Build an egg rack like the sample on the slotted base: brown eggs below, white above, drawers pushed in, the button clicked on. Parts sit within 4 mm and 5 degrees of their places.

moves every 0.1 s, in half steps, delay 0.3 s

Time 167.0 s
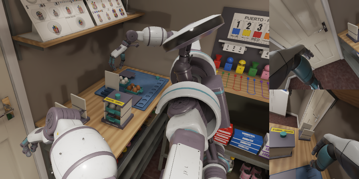C531 R475652595501600502410501456021t521538653i529578655m506578655e609601616 L422655386500600500596500471119t522514652i530370654m506370654e516605284

R512510536500496498500e504514499
R513512534500496498500e505514497
R515512534501496496500e504512499
R513516532501494496500e504516501
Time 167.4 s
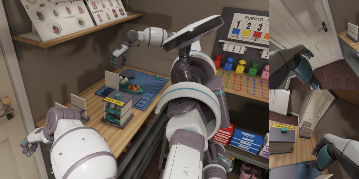C531 R478654602502600502412502454021t521538653i529578655m506578655e611605616 L422655386500600500596500471119t522514652i530370654m506370654e516605284

R511516531500494498500e498518502
R511516531500492498500e500518500
R512516529498492498500e500516498
R508520526498492498500
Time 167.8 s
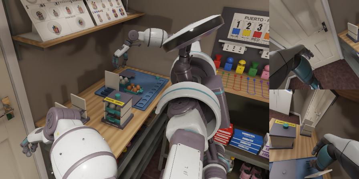C531 R480657609503600502413504450021t521538653i529578655m506579655e611609616 L422655386500600500596500471119t522514652i530370654m506370654e516605284

R507516524498490500500
R505514522500490500500e486578499
R503518521498490500500e487582503
R498520520498486500500e481566504
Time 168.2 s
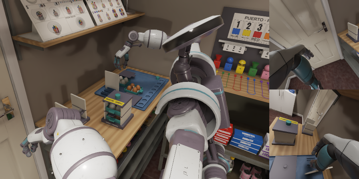C531 R482661615504600501416504445021t521538653i529578655m506578655e610605616 L422654386500600500596500471119t522514652i530370654m506370654e516605284

R495524523498484498500e474542504
R494534519498480498500
R489520520498478500500
R490520516498480500500e466530505
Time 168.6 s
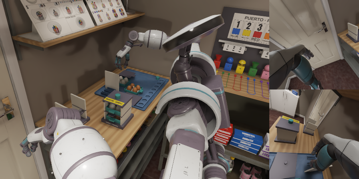C531 R484663619503600500419503441021t521538653i529578655m506579655e610614617 L422654386500600500596500471119t522514652i530370654m506370654e516605284

R493516513498484500500e472512504
R495510511500486500500e477510503
R494510509500486500500e477512503
R492508508500488500500e477508503
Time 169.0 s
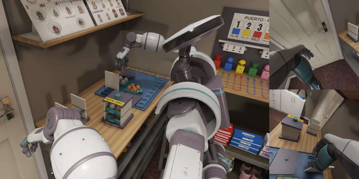C531 R482667622503600499427502431021t521538653i529578655m506579655e604619617 L422655386500600500596500471119t522514652i530370654m506370654e516605284

R490506508500488502500e477504503
R490506506500486502500e477504503
R490504506500486500500e475504503
R490502506500488500500e475504503
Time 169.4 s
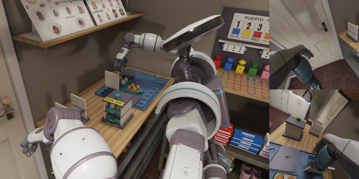C531 R480669625503600499435501424021t521538653i529578655m506579655e599621618 L422654386500600500596500471119t522514652i530370654m506370654e516605284

R490498506500490502500e481498502
R492502506500490500500e481498502
R492498506502490500500e481498502
R491498504502490500500e481498502
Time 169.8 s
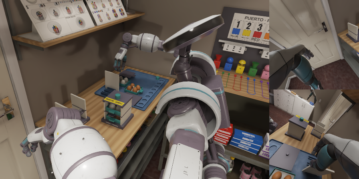C531 R479669626502600499442500419021t521538653i529578655m506578655e595622618 L422654386500600500596500471119t522514652i530370654m506370654e516605284

R491498504500490502500e485494501
R493498505500492502500
R495496505502492500500
R495498503502494500500
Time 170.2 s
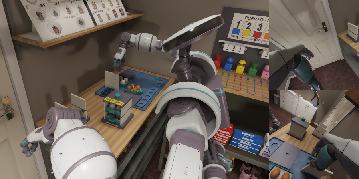C531 R477669627501600500448500415021t521538653i529578655m506579655e591621619 L422655386500600500596500471119t522514652i530370654m506370654e516605284

R495498503500494500500e487494501
R497498503500496500500
R498496502500496500500
R498498500
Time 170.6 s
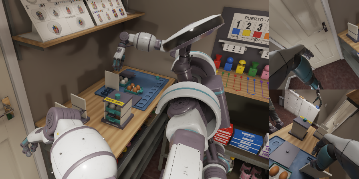C531 R476669628500600500453500412021t521538653i529578655m506579655e588621619 L422655386500600500596500471119t522514652i530370654m506370654e516605284

R498498502500498500500
hold
hold
hold
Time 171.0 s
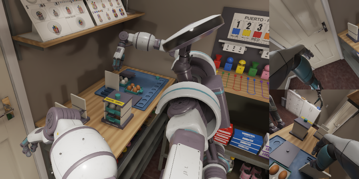C531 R475668628500600500455500411021t521538653i529578655m506579655e587620619 L422655386500600500596500471119t522514652i530370654m506370654e516605284

R479504512495500503500
R457508525490500506500
R443514536488500506500
R438514539488500506500e424518493
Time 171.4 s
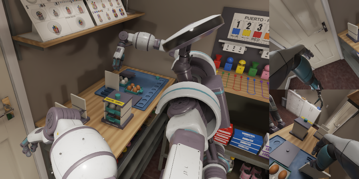C531 R473668630499600498455497411021t521538653i529578655m506579655e586621619 L422654385500600500596500471119t522514652i530370654m506370654e516605284

R450512532490500506500
R467506521495500505500
R485502511
hold
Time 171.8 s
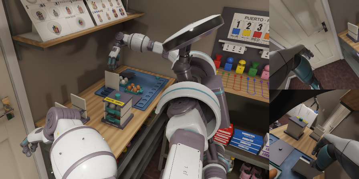C531 R462671636495599489456488411021t521538653i529578655m506579655e571625618 L421655386500600500596500471119t522514652i530370654m506370654e516605284

hold
hold
R502520502
R502536502
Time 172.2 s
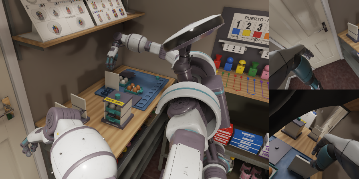C531 R460671637494599489456487411021t521538653i529578655m506579655e568626617 L422655386500600500596500471119t522514652i530370654m506370654e516605284

R502544502
R500540502500500502500
R500540502
R500538500
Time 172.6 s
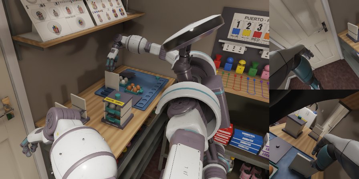C531 R460678638494599489456487411021t521538653i529578655m506579655e568628617 L422655386500600500596500471119t522514652i530370654m506370654e516605284

R500532500
R500526500
R500514500
hold
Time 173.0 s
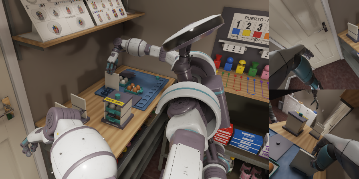C531 R460685638494599489456487411021t521538653i529578655m506579655e568631617 L422655386500600500596500471119t522514652i530370654m506370654e516605284

hold
Rt500502500i500497500m500497500
Rt500505500i500494500m500494500
Ri500493499m500494499
Rt500505500i501493499m500494499
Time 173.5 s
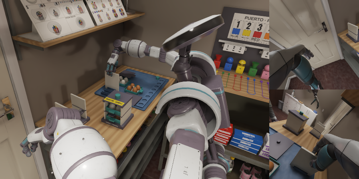C531 R460686638493599489456487411021t521538653i529578655m506578655e568632617 L422655386500600500596500471119t522514652i530370654m506370654e516605284

Rt500504500i501494500m500494500
Rt500504500i500496500
Rt500499500i500501500m500495500
R500502500t500508497i499495498m500498498
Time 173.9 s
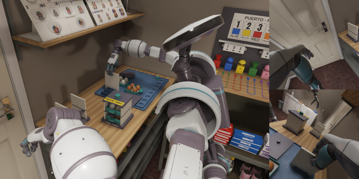C531 R460686638493599489456487411007t522543653i530570654m506571654e568632617 L422655386500600500596500471119t522514652i530370654m506370654e516605284

Rt501517494i499490496m500496497
Rt502524491i499486494m500495496
Rm500494497
Rt503521493
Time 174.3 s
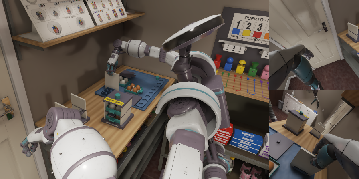C531 R460686638493599489456487411004t521544653i530568654m506568655e568632617 L422655386500600500596500471119t522514652i530370654m506370654e516605284

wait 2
R500474500e503484503
R495450497500502500500
R468440480500514498500
R439452460499526496500
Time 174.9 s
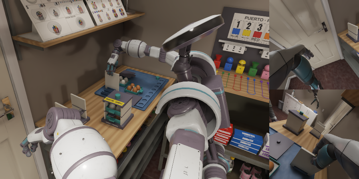C531 R460685638494599489456487411003t521546653i529568654m505569654e568631617 L422655386500600500596500471119t522514652i530370654m506370654e516605284

R417470448499534496500
R410488445499536496500
R410498443498538498500e474504496
R413500441498538498500e477500495
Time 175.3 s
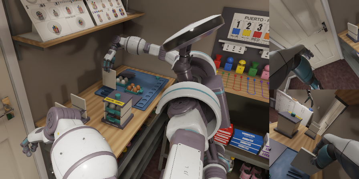C531 R450675631495599489442488419003t521546653i529568654m505569654e565628617 L422654386500600500596500471119t522514652i530370654m506370654e516605284

R416498438498538498500e475498494
R418500434498538498500e473500494
R421500433498538498500e473500494
R424500429498538498500e471498493
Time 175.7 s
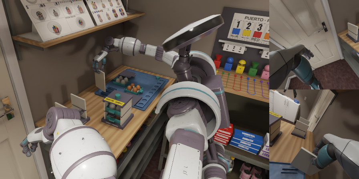C531 R431675619496599490422491438003t521546653i529568654m505569654e559629615 L422654386500600500596500471119t522514652i530370654m506370654e516605284

R428500426498538498500e471496493
R431498423498538498500
R438498420498538498500
R438498418498538498500
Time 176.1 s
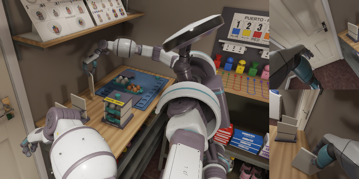C531 R415676605497599489408493461003t521546653i529568654m505569654e551628614 L422655386500600500596500471119t522514652i530370654m506370654e516605284

R441500417498538498500
R442500413499538496500e445486481
R447500410501538496500
R451500409501538496500
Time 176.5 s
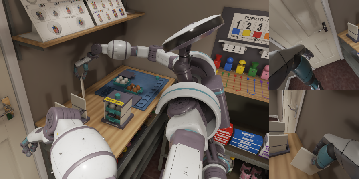C531 R403676588498599488401496488003t521546653i529568654m505569654e542628611 L422655386500600500596500471119t522514652i530370654m506370654e516605284

R454500405499538496500
R456498406499538496500
R459500402501538496500t502520493i500486495m501493497e424498456
R461500401501538496500e423494452
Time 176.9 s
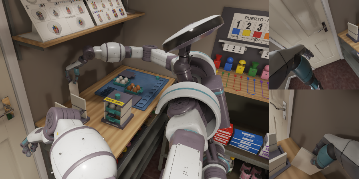C531 R392676570498599488401500515003t521546653i529568654m505569654e530626605 L422655386500600500596500471119t522514652i530370654m506370654e516605284

R461500399499538496500e418496445
R464504404498536491500e418500438
R470508432497526487500e429500443
R475512464493516484500e449498456
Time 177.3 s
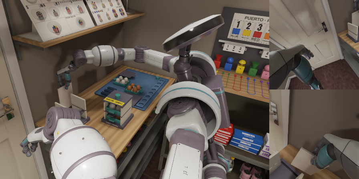C531 R384676549498599487409504542003t521545653i529568654m506568654e514626596 L422655386500600500596500471119t522514652i530370654m506370654e516605284

R486516489493506484500
R494510499494502488500
R499504504
R500500502498500500500
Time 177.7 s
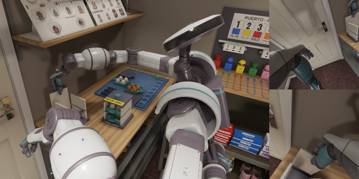C531 R379678539507598483416515553003t521545653i529568654m506568654e502626586 L422655385500600500596500471119t522514652i530370654m506370654e516605284

hold
hold
R498502502497500495500
R497506503494500492500
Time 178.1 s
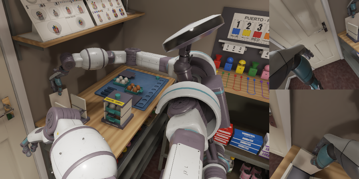C531 R379679540508598481417517553003t521545653i529568654m506568654e502626585 L422655386500600500596500471119t522514652i530370654m506370654e516605284

R497506503495500493500
R500508502
R500506500
R500506500
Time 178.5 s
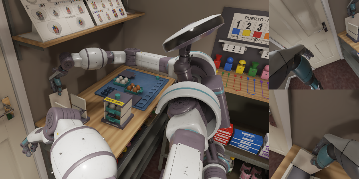C531 R379680540512597478418522552003t521545653i529568654m506568654e501627584 L422655386500600500596500471119t522514652i530370654m506370654e516605284

R498502502
R496502501
R495500503
R495500503
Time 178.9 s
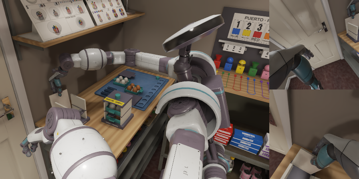C531 R378681540513597479418522552003t521545653i529568654m506568654e500627584 L422655386500600500596500471119t522514652i530370654m506370654e516605284

R497498503502500502500
R504500499503500507500
R516498491508500512500
R528496486511500517500
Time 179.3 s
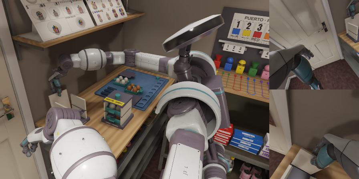C531 R377682541512597479417522552003t521545653i529568654m506568654e500627583 L422655386500600500596500471119t522514652i530370654m506370654e516605284

R533496481512500519500
R535498483512500519500e531502527
R535500481510498519500e533502528
R534500487509498516500e531504525
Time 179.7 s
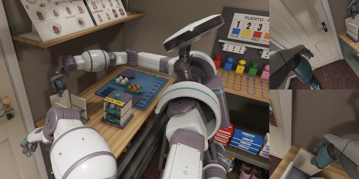C531 R382681539501599486416509554003t521545653i529568654m506568654e505629588 L422655386500600500596500471119t522514652i530370654m506370654e516605284

R528502496506500510500e525504518
R520500502503500505500
R509502504502500500500
R504504501505500497500
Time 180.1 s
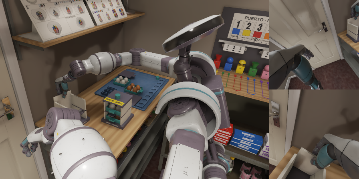C531 R388681536489599493416495553003t521545653i529568654m506568654e511629593 L422654386500600500596500471119t522514652i530370654m506370654e516605284

R496506491508500494500
R493506484510500494500
R491508484508500494500
R491508486507500495500
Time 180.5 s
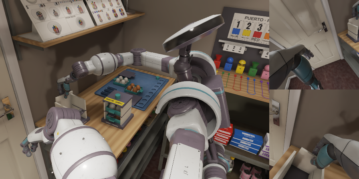C531 R389682537491599496415494553003t521545653i529568654m506568654e511629593 L422655386500600500596500471119t522514652i530370654m506370654e516605284

R492508488507500495500
R496508489
hold
hold
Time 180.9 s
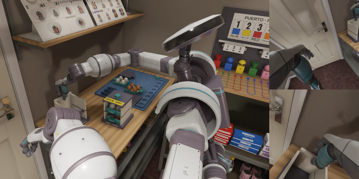C531 R387684534494600501415495553003t521545653i529568654m506568654e506629589 L422655386500600500596500471119t522514652i530370654m506370654e516605284

hold
R500502502
R500506502
R500508500
R500506500
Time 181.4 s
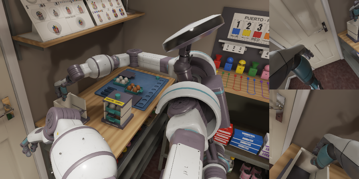C531 R387685533495600502415494553003t521545653i529568654m506568654e505629588 L422655386500600500596500471119t522514652i530370654m506370654e516605284

hold
R500502500t501516495i500490496m500495498
Rt500505499i500496499m500498500
Rt500499500i500501500m500501500
hold
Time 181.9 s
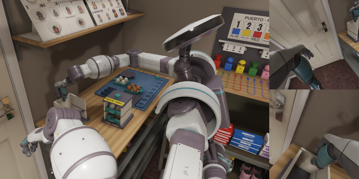C531 R387686533495600502415494553004t521544653i529568655m506568655e505630588 L422655386500600500596500471119t522514652i530370654m506370654e516605284

R500504500i500501500m500501500
Rt500500499i500501500m500501500
Rt500497500i500503500m500503500
Rt500493500i500509500m500509500
Rt500491500i500510500m500510500
Rt500495500
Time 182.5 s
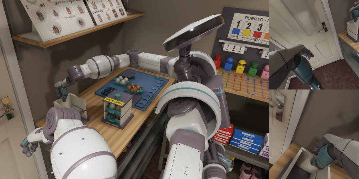C531 R387687533495600502415495553007t521543653i529570655m506570654e505630588 L422655386500600500596500471119t522514652i530370654m506370654e516605284

hold
hold
R500496500
R500478500
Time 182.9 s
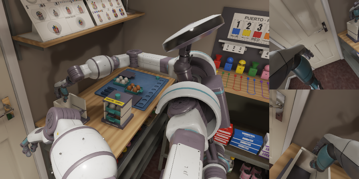C531 R387687533495600502415495553025t521535653i529580655m506580654e505630588 L422655386500600500596500471119t522514652i530370654m506370654e516605284

R500460500e499476504
R500456500e499474504
R500466500e499482504
R500482500500500500500e500492502
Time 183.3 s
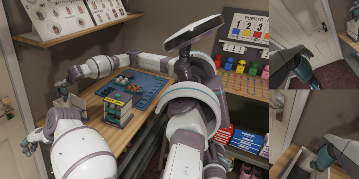C531 R387684533495600502415495553025t521535653i529580655m506581654e505628588 L422655386500600500596500471119t522514652i530370654m506370654e516605284

hold
hold
hold
R500500500
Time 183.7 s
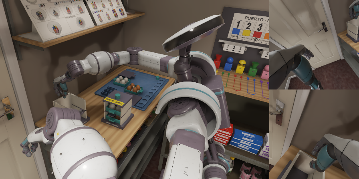C531 R387678533495600502415494553025t521535653i529580655m506581654e505626589 L422655386500600500596500471119t522514652i530370654m506370654e516605284

Re498476502
Re497452503
Re495438503
Re496438501
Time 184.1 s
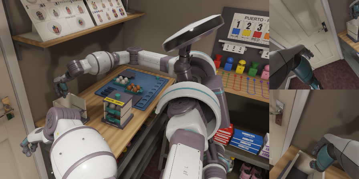C531 R387678533495600502415494553025t521535653i529580655m506581654e505624589 L422655386500600500596500471119t522514652i530370654m506370654e516605284

Re496440499
Re495438495
Re495440493
Re494440490
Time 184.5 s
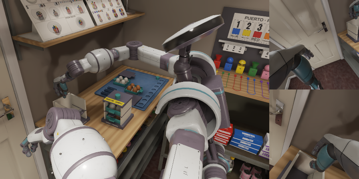C531 R387678533494600502415494553025t521535653i529580655m506581654e504611589 L422655386500600500596500471119t522514652i530370654m506370654e516605284

Re496444491
R500498500
hold
hold
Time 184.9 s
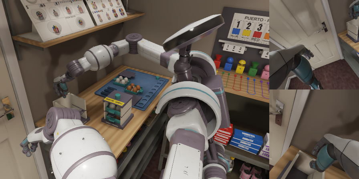C531 R387678533494600502415494553025t521535653i529580655m506581654e503599587 L422655386500600500596500471119t522514652i530370654m506370654e516605284

hold
hold
hold
Rt500496501i501507500m500502500
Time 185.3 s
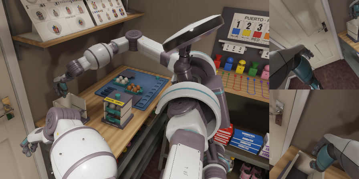C531 R387678533495600502415494553025t521535653i529580655m506581654e503598587 L422655386500600500596500471119t522514652i530370654m506370654e516605284

Rt500474503i501531499m500517501
Rt500446495i500553491m500547495
Rt500433480i500564479m500561486
Rt499449477i499543481m500558478
Rt500471480
